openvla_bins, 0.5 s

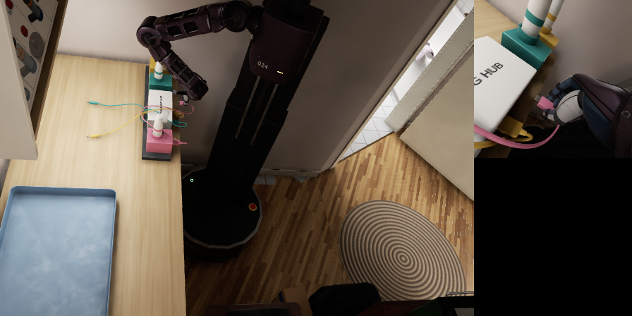R -219 -234 1710, -33 58 74, -2 -79 61, 12, tips 13 27 104, 20 52 105, 5 52 105, -9 36 47, -18 35 43. Base. Camera 1290, 24 -59 -77

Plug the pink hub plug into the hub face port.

124 131 132 132 123 121 2 127 123 130 128 130 129 128 130 129 128 128 128 128 128 128 128 128 128
